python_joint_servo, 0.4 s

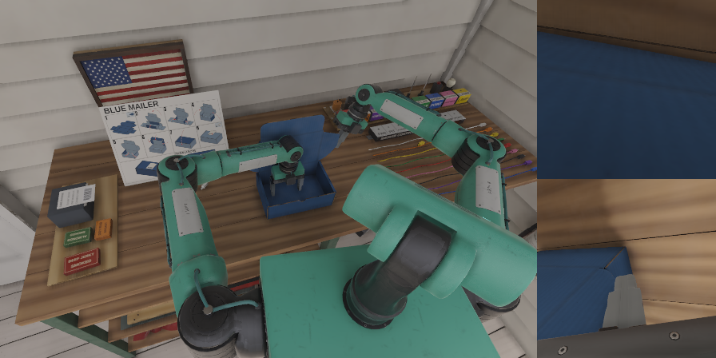R joints 90 36 -91 71 115 -83 27, 689 -194 140, -15 40 -91, 8 -91 -41, 0. L joints 84 17 -99 86 88 -80 77, 589 8 15, -5 -1 -100, 13 -99 0, 95. Torso joints 633. Base. Camera -65 179 893, 63 -10 -77, -13 -99 2
right.servo_j([1.572, 0.634, -1.583, 1.242, 2.000, -1.455, 0.470])
right.gripper.move(0.000)
left.servo_j([1.475, 0.291, -1.722, 1.501, 1.537, -1.396, 1.347])
left.gripper.move(0.095)
torso.move(0.633)
base.move(0.000, 0.000, 0.000)

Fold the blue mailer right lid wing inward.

right.servo_j([1.572, 0.612, -1.584, 1.241, 2.001, -1.448, 0.486])
left.servo_j([1.451, 0.286, -1.732, 1.482, 1.533, -1.378, 1.331])
torso.move(0.631)
